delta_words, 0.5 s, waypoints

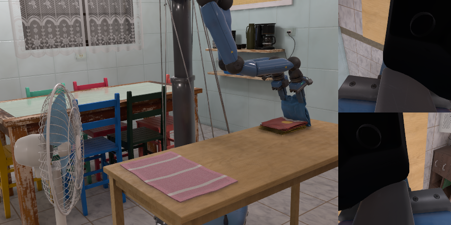R 710 404 1965, 32 92 24, 74 -40 54, 9. L 641 404 2060, 32 92 24, -74 40 -55, 10. Base. Camera 1348, -1 22 98, 100 4 0

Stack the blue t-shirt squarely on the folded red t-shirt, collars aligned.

R left 30 down 25 near 22 tipaway 3 tipright 4 close 4 L left 30 down 25 near 21 tipaway 3 tipright 4 close 5 B500500500
